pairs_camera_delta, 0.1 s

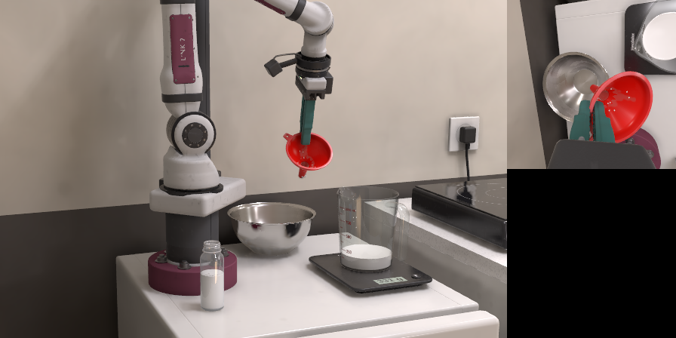R 103 -64 1697, -7 89 45, 21 46 -87, 4. Camera 524, 0 -98 -19

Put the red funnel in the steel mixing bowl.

position x=-24 y=+19 z=+42 rotation rx=+4.8 ry=-14.0 rz=-0.8 grip=+1
